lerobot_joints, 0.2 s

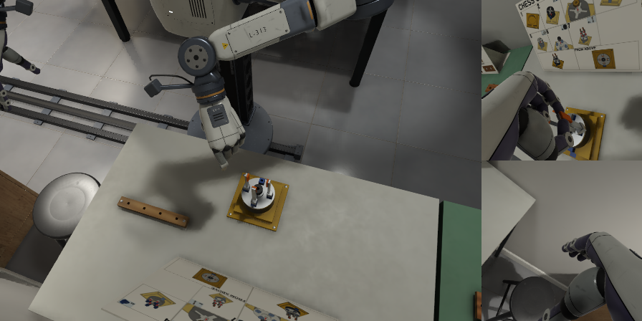R joints 97 58 -70 112 -106 90 -129, 540 -254 291, 0 0 -100, 100 0 0, 96, tips 15 -12 123, 21 106 124, 4 106 125, -13 107 122, -28 104 102. L joints 130 46 -124 115 74 -84 107, 545 253 221, 5 0 -100, -77 -64 -3, 1, tips 18 -34 106, 19 -56 108, 7 -43 64, -9 -41 58, -20 -38 54. Torso joints 628. Camera 850 448 834, -44 -21 -87, -32 94 -7
{"right_j1.pos": 96.8, "right_j2.pos": 58.5, "right_j3.pos": -69.6, "right_j4.pos": 112.3, "right_j5.pos": -106.2, "right_j6.pos": 90.4, "right_j7.pos": -129.0, "right_grip.pos": 100, "right_thumb_x.pos": 14.9, "right_thumb_y.pos": -12.0, "right_thumb_z.pos": 123.1, "right_index_x.pos": 21.1, "right_index_y.pos": 105.6, "right_index_z.pos": 124.2, "right_middle_x.pos": 3.9, "right_middle_y.pos": 106.3, "right_middle_z.pos": 125.3, "right_ring_x.pos": -12.5, "right_ring_y.pos": 106.7, "right_ring_z.pos": 121.6, "right_little_x.pos": -28.1, "right_little_y.pos": 104.4, "right_little_z.pos": 102.2, "left_j1.pos": 129.7, "left_j2.pos": 45.5, "left_j3.pos": -123.7, "left_j4.pos": 115.4, "left_j5.pos": 74.3, "left_j6.pos": -83.6, "left_j7.pos": 106.6, "left_grip.pos": 1, "left_thumb_x.pos": 18.0, "left_thumb_y.pos": -34.2, "left_thumb_z.pos": 106.1, "left_index_x.pos": 18.5, "left_index_y.pos": -56.0, "left_index_z.pos": 108.0, "left_middle_x.pos": 6.6, "left_middle_y.pos": -43.4, "left_middle_z.pos": 64.0, "left_ring_x.pos": -9.4, "left_ring_y.pos": -40.6, "left_ring_z.pos": 57.8, "left_little_x.pos": -20.4, "left_little_y.pos": -38.3, "left_little_z.pos": 54.2, "t1.pos": 627.6}

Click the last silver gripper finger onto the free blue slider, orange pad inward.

{"right_j1.pos": 96.9, "right_j2.pos": 58.5, "right_j3.pos": -69.5, "right_j4.pos": 112.3, "right_j5.pos": -106.2, "right_j6.pos": 90.5, "right_j7.pos": -129.1, "right_grip.pos": 100, "right_thumb_x.pos": 14.9, "right_thumb_y.pos": -12.0, "right_thumb_z.pos": 123.1, "right_index_x.pos": 21.1, "right_index_y.pos": 105.6, "right_index_z.pos": 124.3, "right_middle_x.pos": 3.9, "right_middle_y.pos": 106.3, "right_middle_z.pos": 125.3, "right_ring_x.pos": -12.6, "right_ring_y.pos": 106.7, "right_ring_z.pos": 121.6, "right_little_x.pos": -28.1, "right_little_y.pos": 104.3, "right_little_z.pos": 102.2, "left_j1.pos": 130.8, "left_j2.pos": 45.5, "left_j3.pos": -124.6, "left_j4.pos": 113.4, "left_j5.pos": 79.4, "left_j6.pos": -94.3, "left_j7.pos": 118.7, "left_grip.pos": 0, "left_thumb_x.pos": 18.4, "left_thumb_y.pos": -38.7, "left_thumb_z.pos": 103.3, "left_index_x.pos": 19.6, "left_index_y.pos": -49.8, "left_index_z.pos": 104.4, "left_middle_x.pos": 6.5, "left_middle_y.pos": -43.4, "left_middle_z.pos": 64.4, "left_ring_x.pos": -9.6, "left_ring_y.pos": -40.9, "left_ring_z.pos": 57.4, "left_little_x.pos": -19.8, "left_little_y.pos": -38.2, "left_little_z.pos": 54.5, "t1.pos": 626.6}
